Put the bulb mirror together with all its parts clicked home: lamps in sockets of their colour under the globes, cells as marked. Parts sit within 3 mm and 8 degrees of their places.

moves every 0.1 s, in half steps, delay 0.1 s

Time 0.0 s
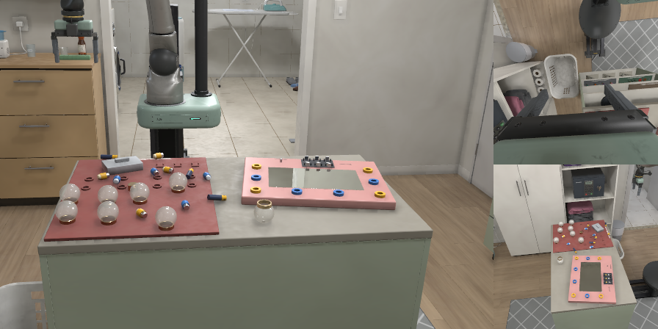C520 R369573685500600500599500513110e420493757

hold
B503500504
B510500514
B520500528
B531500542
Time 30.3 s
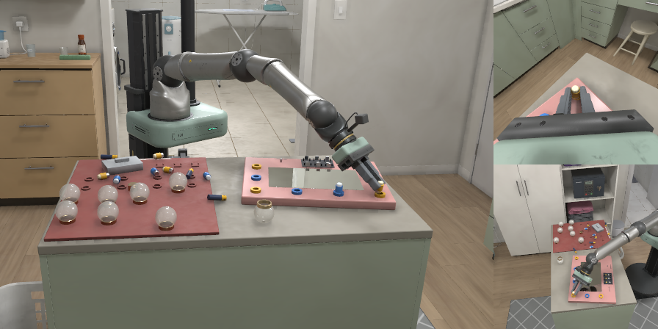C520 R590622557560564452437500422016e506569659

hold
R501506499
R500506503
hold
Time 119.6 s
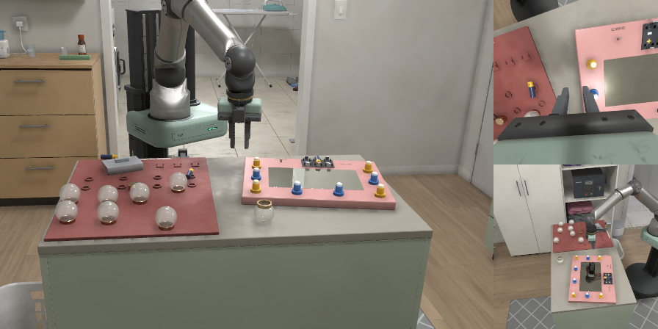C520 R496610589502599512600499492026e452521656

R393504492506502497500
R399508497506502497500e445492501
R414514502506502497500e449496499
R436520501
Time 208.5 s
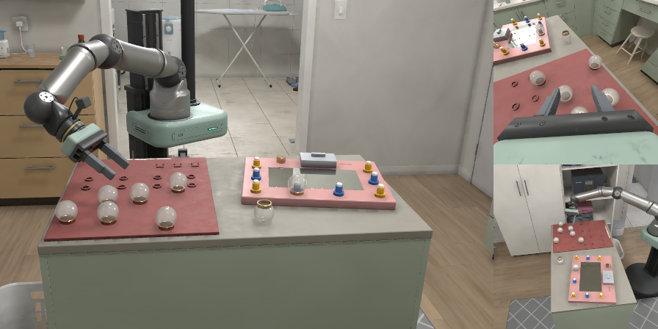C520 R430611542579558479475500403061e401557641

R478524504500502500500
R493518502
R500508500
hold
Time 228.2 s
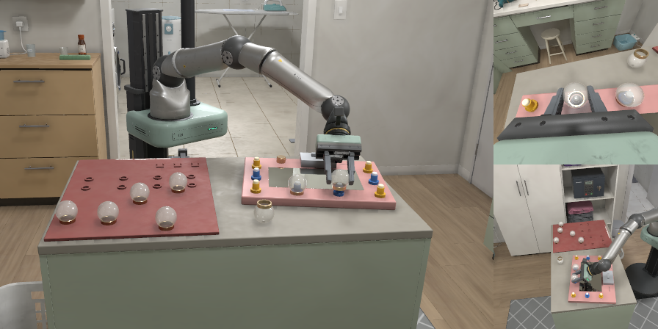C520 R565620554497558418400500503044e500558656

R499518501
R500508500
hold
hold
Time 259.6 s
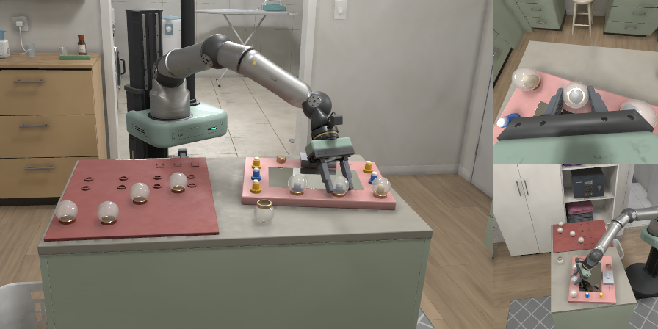C520 R566625555523576439407500464045e485556647

hold
hold
hold
R500484500
R500466500
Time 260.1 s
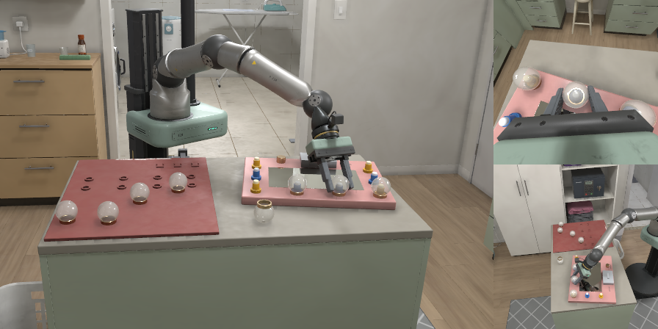C520 R566624555523577440407500464045e485555647

R503450506
R511446515
R533450541e508474518
R554462566
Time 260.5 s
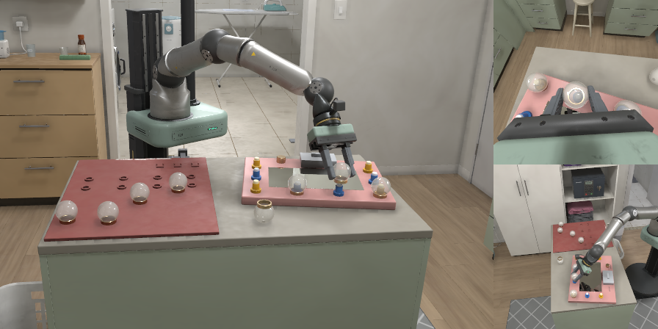C520 R568613558523576440407500464045e485550649

R560476580
R560486585
R558496588
R555504588
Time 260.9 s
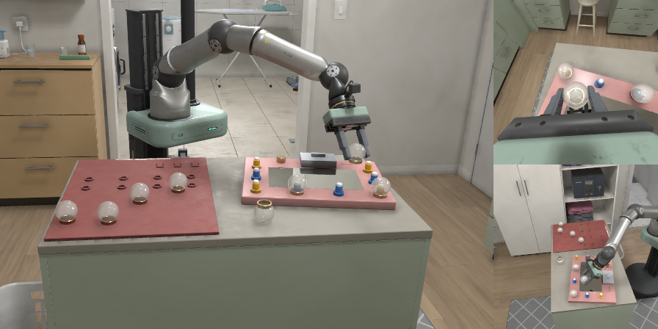C520 R581608576523576440407500464045e492544658

R549506580
R541514570
R529522554
R517528535
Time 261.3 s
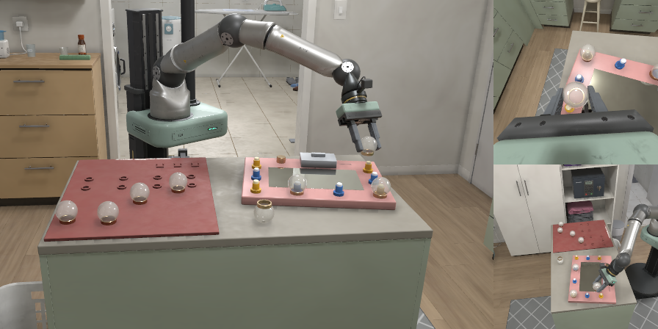C520 R591611593523576440407500464045e498542664

R508524515
R503518506
R500510500
hold
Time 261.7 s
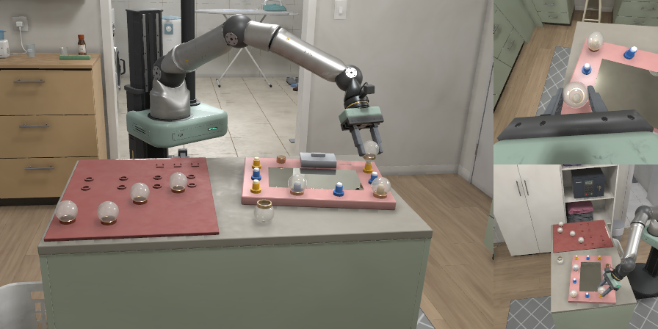C520 R593615596523576440407500464045e500543665

hold
hold
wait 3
R500512500e497508492
R500524500e500512492
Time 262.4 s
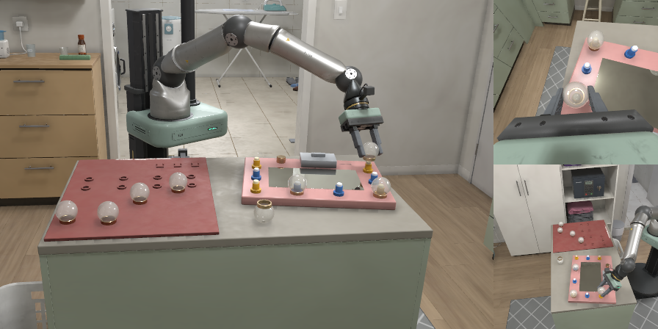C520 R593616596523576440407500464045e499544664

R500530497
R501528501
R501524501
R500518500
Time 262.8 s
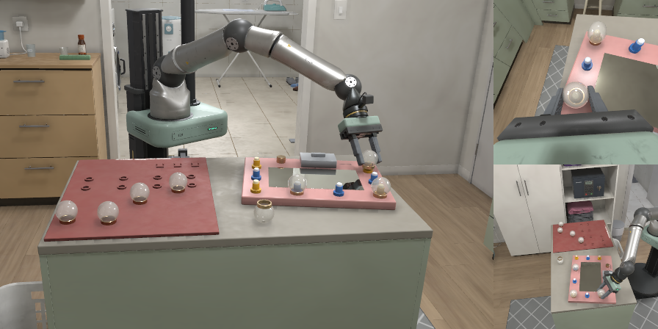C520 R593623596523576440407500464045e501547664

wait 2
R500500500
hold
R500502500
R500508500
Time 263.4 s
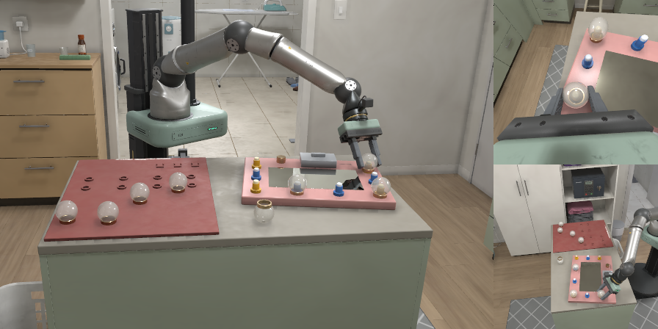C520 R593624596523576440407500464045e501547664

R500518500
R500522500
R500528500
R499530501
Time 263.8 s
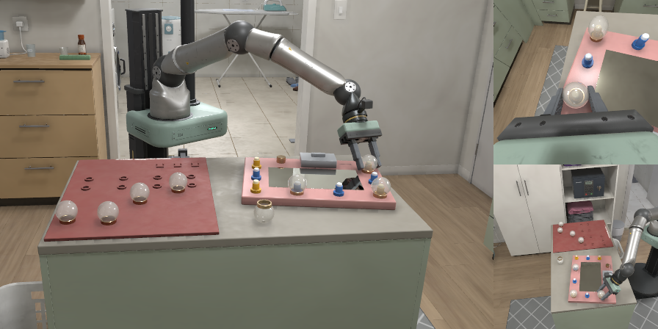C520 R593625596523576439407500464045e501547664

R499526501
R499514501
R499500501
R499496501
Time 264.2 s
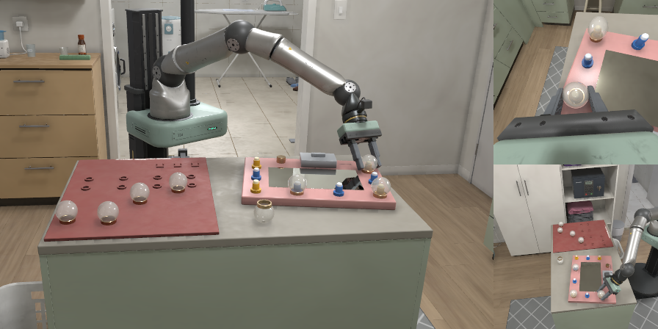C520 R593625596523576439407500464045e501547664

R500496500
hold
hold
R500482500
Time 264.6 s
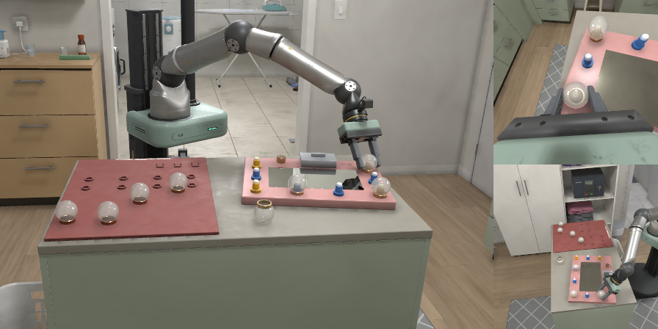C520 R593624596523577440407500464045e501547664

R499464499
R490452499501502499500
R476450497501508499500
R443456494503518500500
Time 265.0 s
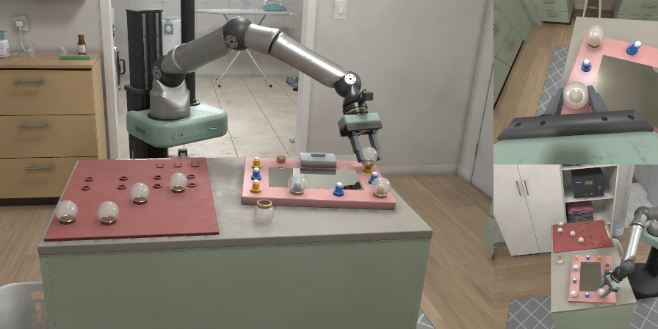C520 R591616596523577440406501466045e498541665

R412466490504528501500
R393476489504536501500
R389486493504538501500e455452505
R387492496503538503500
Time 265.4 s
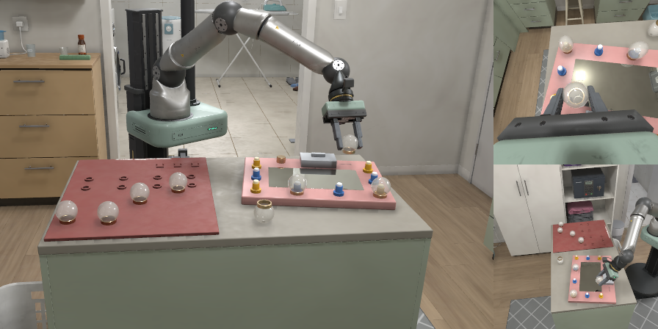C520 R571609594509578438401501487045e488529666

R385494498503538503500
R385496503501538501500
R386500506500538503500
R386504509500540503500
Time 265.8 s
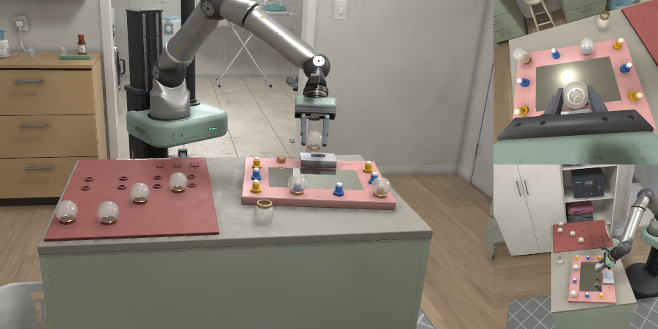C520 R546608594491579439401501516045e480520670

R389506512499538501500
R394510514496536502500
R407514515497532503500
R430520514497524503500
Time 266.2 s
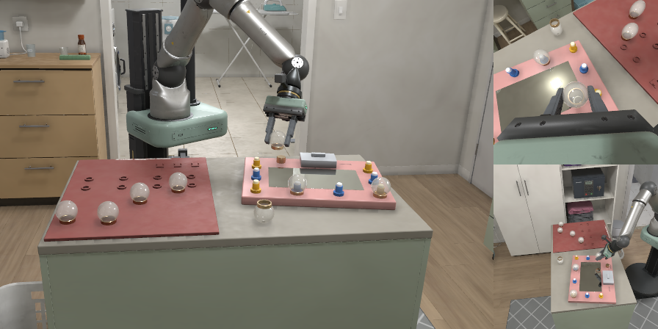C520 R522610597474577442409500542045e475514673

R451524509499518501500
R476524505499510501500
R493520502
R501512501
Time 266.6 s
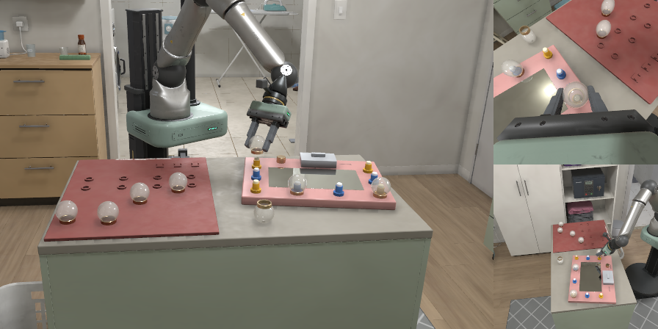C520 R513615598466576445415500552045e475515673

hold
hold
hold
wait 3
R499512499
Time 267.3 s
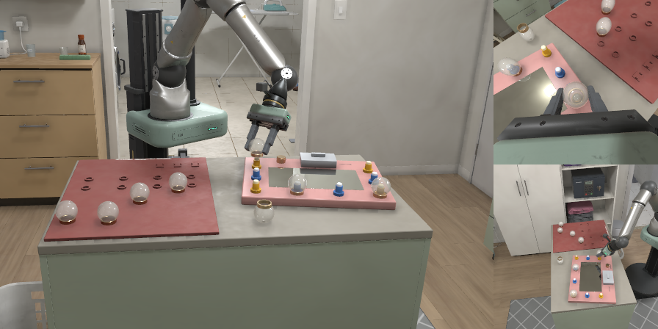C520 R513616598466576445415500552045e475515673

R499524499
R500530500e505514486
R501530501
R500524500
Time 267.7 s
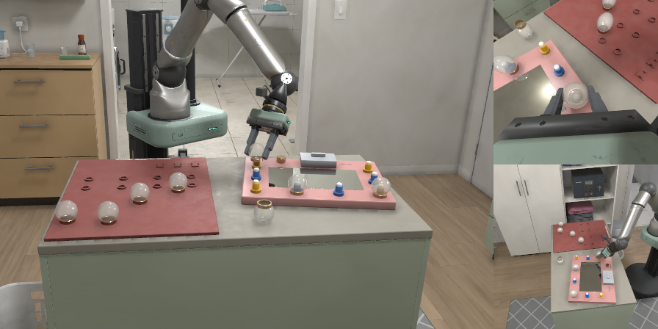C520 R513621598466576445415500552045e477518670

R500516500
R500508500
hold
R500500500
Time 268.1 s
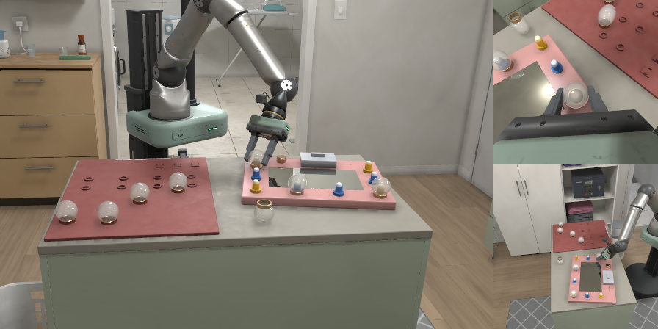C520 R513624598466576445415500552045e478519669

hold
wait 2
R500508500
R500514500
R500518500
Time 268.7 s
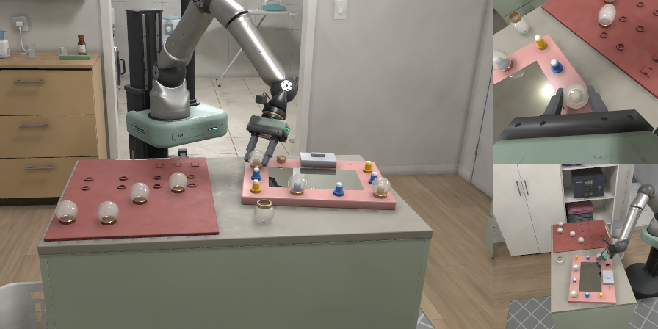C520 R513624598466576445415500552045e478519669

R500524500
R500526500
R500522500
R500510500
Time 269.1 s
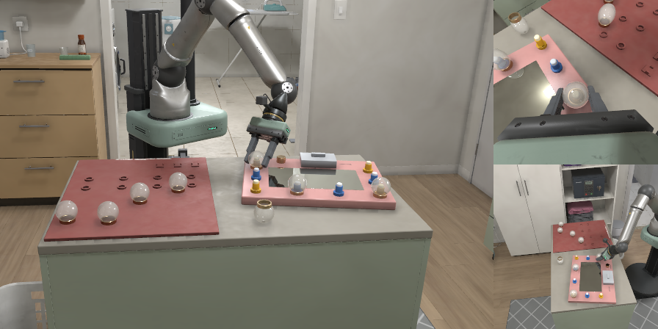C520 R513625598466575444415501553045e479520669

R500498500
R500494500
hold
hold
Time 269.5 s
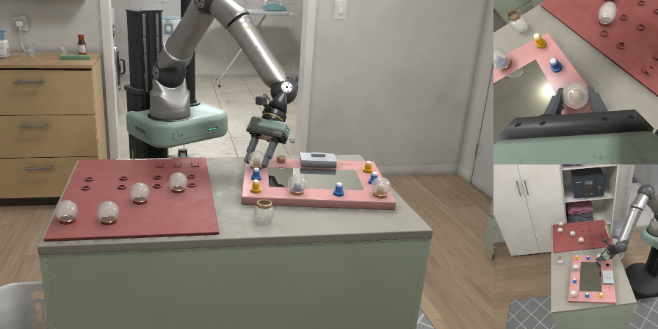C520 R513625598466576445415500552045e478519669

R500496500500500500510
hold
hold
R500498500
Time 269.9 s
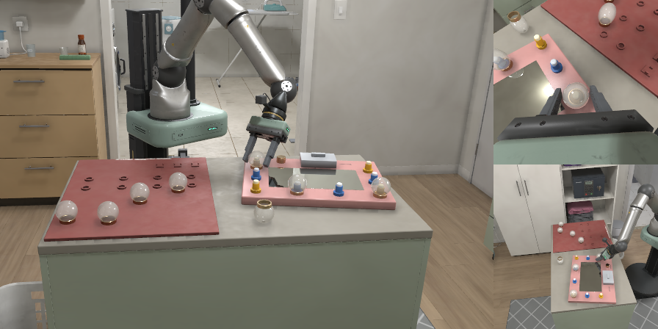C520 R513624598466576445415500552055e478519669

R500484500
R497468494
R485458472501500499500
R469454445504500498500
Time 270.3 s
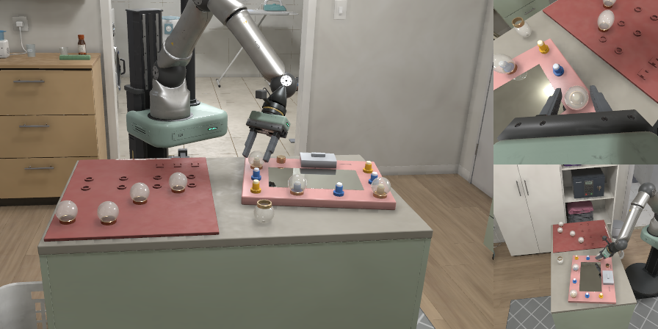C520 R512618596467577445415500552055e475516670

R453460424504500498500
R442472412504500498504
R437482409504500498500
R433486411504500498500
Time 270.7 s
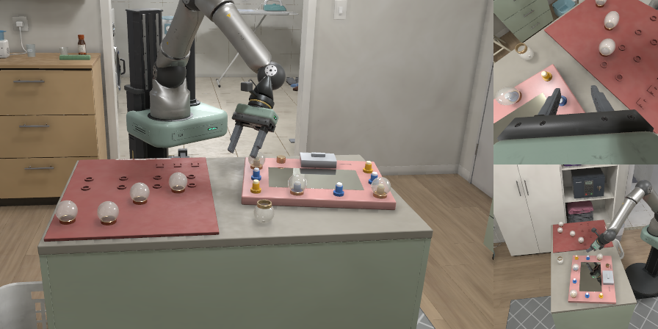C520 R500611577468579448415499552059e467517664

R428488412503498497500e454518461
R423492416503498497503
R419492420
R418494424499498499500
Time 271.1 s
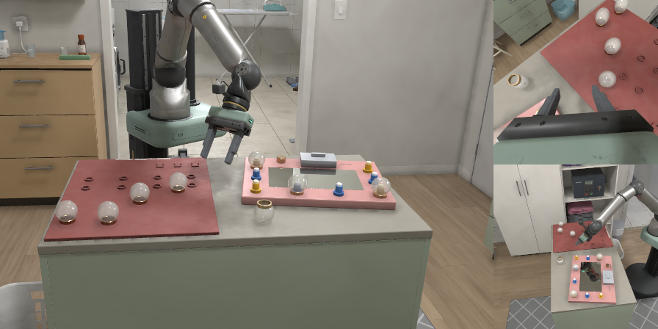C520 R483609558469581450414499551062e457522656

R413496426
R408496429
R408498435
R405500437497500500500
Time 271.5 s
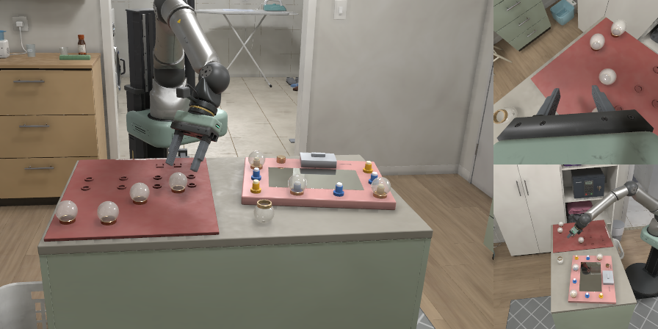C520 R463608542470581449414500551062e448527650

R403500440
R399500445497498500500
R397502449497498500500e444530478
R397504452496500502500e445534480
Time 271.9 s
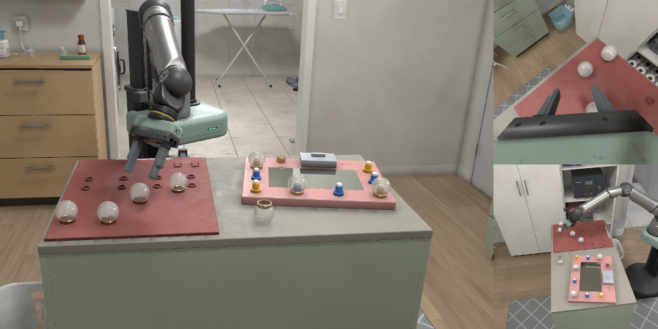C520 R440608530470580448414500550062e437534644

R395506458496500502500
R396506462496500502500
R401508466494500503500
R411512473
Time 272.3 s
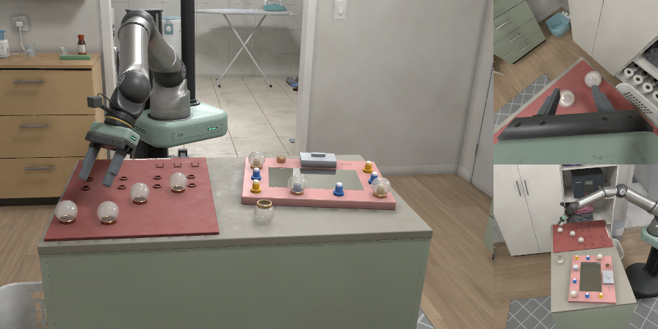C520 R417610521469578445414501550062e426542640

R430516482497500503500
R450520487
R477522492
R493518499
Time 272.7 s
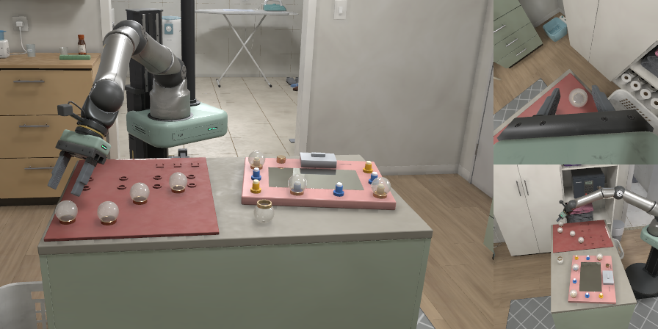C520 R406614518468577445414500550062e422547638

R501510501
hold
R500500500
R500500500
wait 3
R501518501
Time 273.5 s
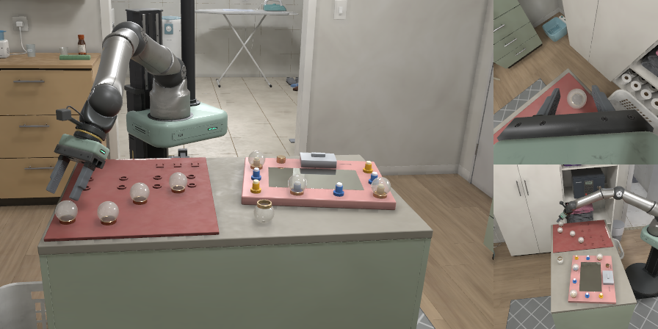C520 R406616518468577445414500550062e422547638

R501536501
R500548500
R500548500
R500538500
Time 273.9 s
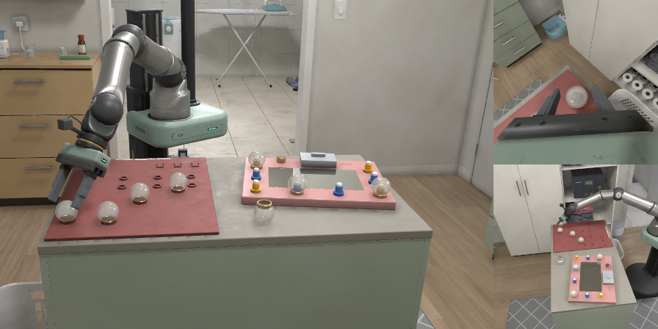C520 R406624518468577445414500550062e422551637

R500524500
hold
hold
hold
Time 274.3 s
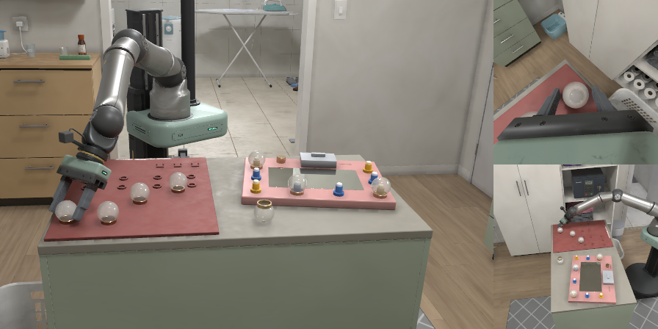C520 R406628518468577445414500550062e422552636

R500500500500500500488
hold
hold
hold
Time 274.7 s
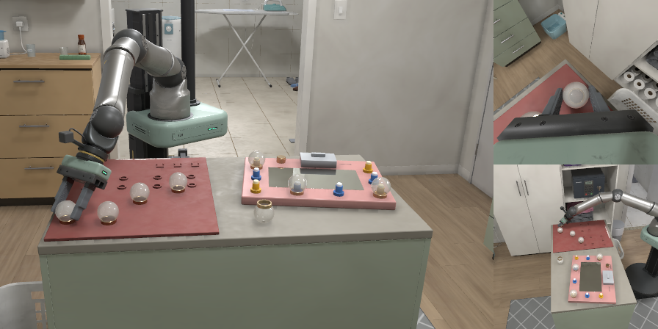C520 R406628518468577444414500550050e422552636

R500500500500500500483
hold
hold
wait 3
R500486500
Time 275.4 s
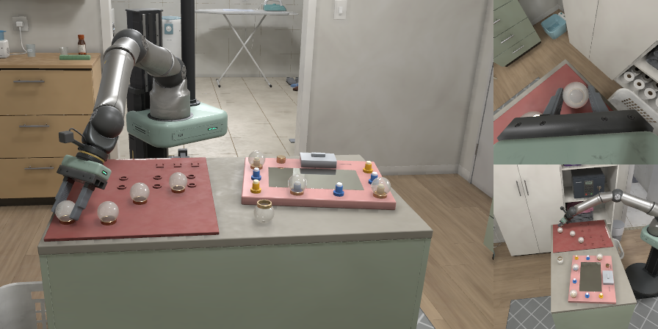C520 R406628518468577444414500550047e422552636

R501468501
R511450500500498500500
R528440496
R561448496500496500500
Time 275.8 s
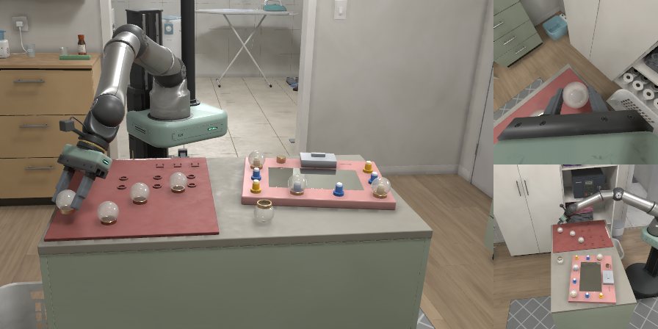C520 R409618518468577444413500550047e423548638

R590458493500492500500
R606470494501490499500
R610476495501490499500
R613480501500490500500
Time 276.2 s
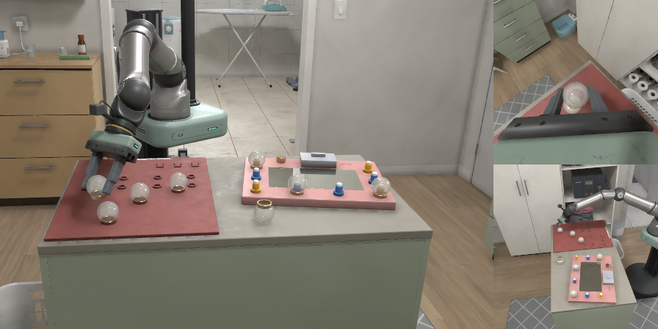C520 R431611517473577443410500543047e433545638

R613484504500490500500
R611486507501490499500e544500500
R612490511501492499500e543502501
R611490515500490500500
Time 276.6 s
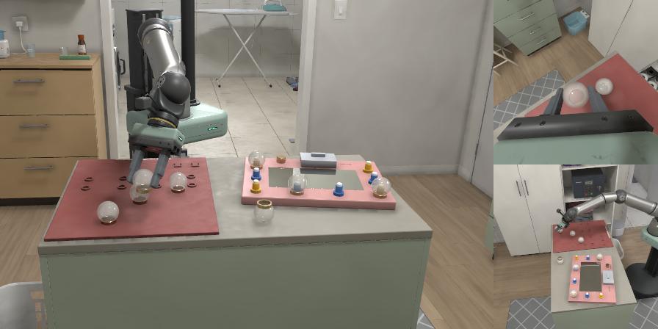C520 R456607519477578441407501537047e443545638

R611492518500490500500
R608492521500490500500
R610494525500490500500
R610494528500490500500
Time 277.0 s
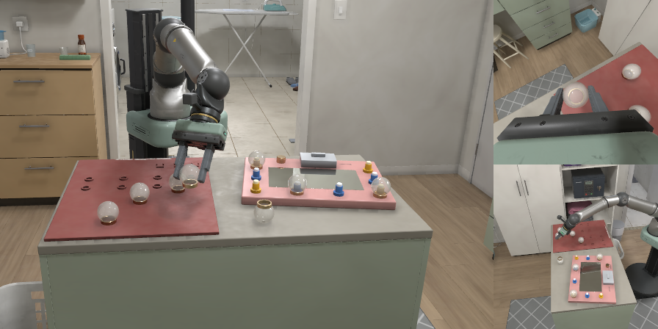C520 R481606523482577439404501530047e455544640

R607494531501490501500
R606496535503492500500
R606496538501492499500
R605496539500490500500
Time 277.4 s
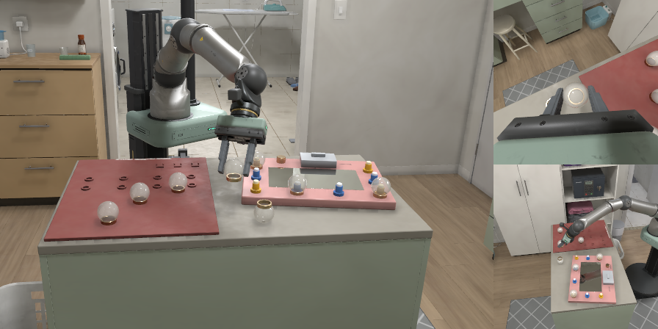C520 R502605530485578439403500524047e463545642

R604496544500490500500
R603498548500490500500
R600498551500490500500
R597496554499490499500e539498520
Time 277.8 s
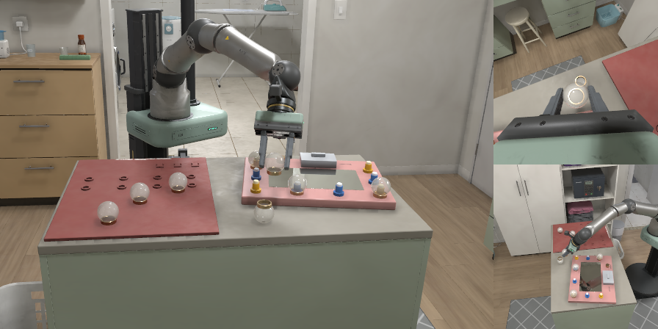C520 R528604542490578438401500515047e477545647

R597498557499490499500e539502520
R595500560500490500500e543502524
R595502563500490500500e545504525
R592500565500490500500e544504526
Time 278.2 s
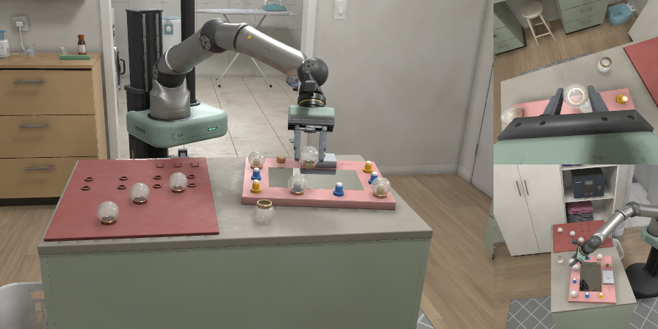C520 R550604555496578437400500508047e486545652

R589500568500490500500e542502528
R587500571499490501500e542502531
R584504574500490500500
R584506577499490499500
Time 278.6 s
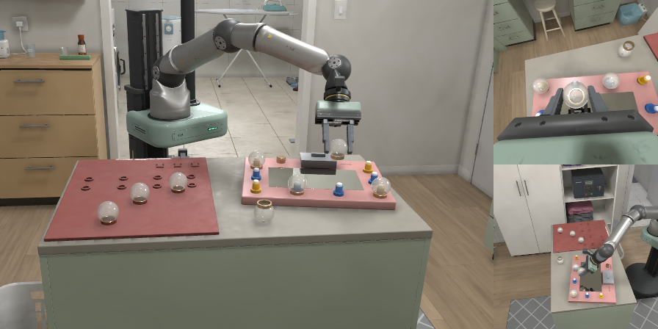C520 R569604571500578437400500500047e495546659

R580506579499490499500
R574506579500490500500
R567508575500492500500
R557510566500492500500
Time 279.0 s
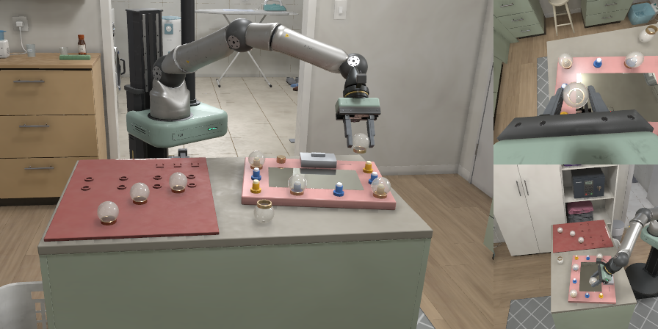C520 R586606588505577436400500493047e504546667

R545516552500494500500
R525530531
R509542511500498500500
R501536501
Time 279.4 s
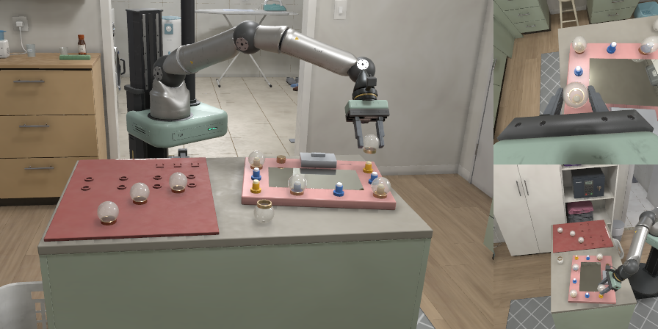C520 R592612596507577436401500490047e508549670

R500522500
hold
R500504500
hold
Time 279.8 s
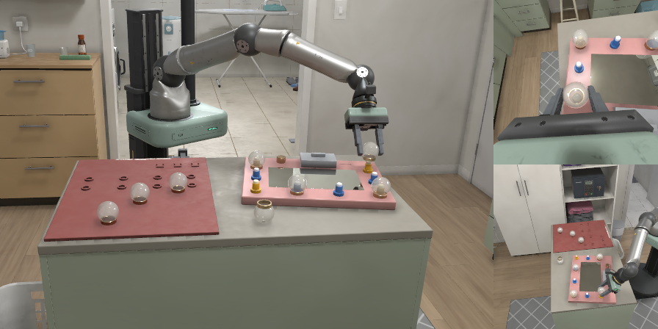C520 R592615596507577437401500489047e508550670

hold
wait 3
R500512500
R500524500
R500530500
